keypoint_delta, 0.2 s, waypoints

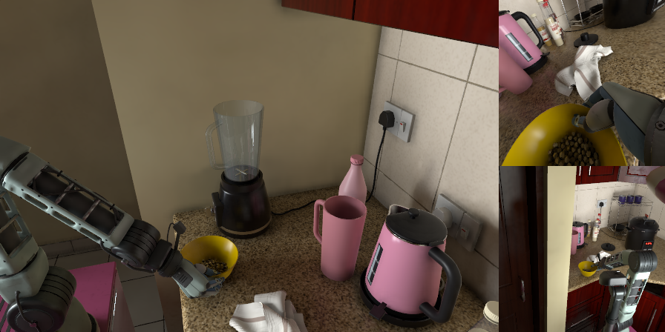R -94 635 592, 58 60 55, 48 29 -83, 0, tips 13 33 104, 16 43 105, 4 42 105, -11 40 103, -24 40 92. Camera 682, -2 48 88, 100 3 0

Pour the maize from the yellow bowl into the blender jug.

R506485500498500500498500500t504530483i500481491m500491495r501495497l500500500
